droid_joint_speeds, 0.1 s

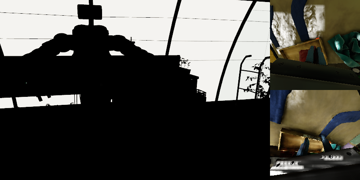R joints 44 51 -41 110 75 -87 1, 753 -274 996, 15 34 -93, -70 70 14, 42. L joints 70 28 -69 81 86 -90 18, 879 64 991, -13 -28 -95, 49 81 -31, 10. Torso joints 754. Base. Camera 1862 -8 1282, -95 22 -23, 22 98 1

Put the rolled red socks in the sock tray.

[0.16, 0.00, -0.13, -0.25, 0.06, -0.22, -0.70, 0.62, -0.06, -0.11, 0.04, -0.15, -0.01, 0.23, 0.32, 0.92, -0.002, 0.000, 0.000, 0.00]
